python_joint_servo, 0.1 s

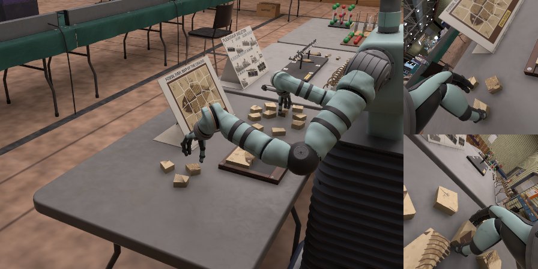R joints 21 11 0 93 31 -144 149, 440 -358 23, 0 0 -100, -12 -99 0, 49, tips 13 8 105, 18 70 105, 3 70 105. L joints 20 47 -4 94 76 -77 13, 520 372 103, 1 -1 -100, -94 34 -1, 51, tips 13 -7 105, 18 -71 106, 3 -70 105. Torso joints 252. Base. Camera -55 1443 771, 41 -80 -44, -88 -47 2
right.servo_j([0.370, 0.199, -0.007, 1.615, 0.536, -2.521, 2.596])
right.gripper.move(0.049)
right.move_thumb(0.013, 0.008, 0.105)
right.move_index(0.018, 0.070, 0.105)
right.move_middle(0.003, 0.070, 0.105)
left.servo_j([0.358, 0.829, -0.066, 1.638, 1.331, -1.352, 0.231])
left.gripper.move(0.051)
left.move_thumb(0.013, -0.007, 0.105)
left.move_index(0.018, -0.071, 0.106)
left.move_middle(0.003, -0.070, 0.105)
torso.move(0.252)
base.move(0.000, 0.000, 0.000)

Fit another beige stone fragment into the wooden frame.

right.servo_j([0.371, 0.194, 0.000, 1.624, 0.535, -2.531, 2.593])
right.gripper.move(0.034)
right.move_thumb(0.014, 0.025, 0.103)
right.move_index(0.018, 0.059, 0.105)
right.move_middle(0.003, 0.063, 0.105)
left.gripper.move(0.052)
left.move_index(0.018, -0.071, 0.105)
left.move_middle(0.003, -0.071, 0.105)
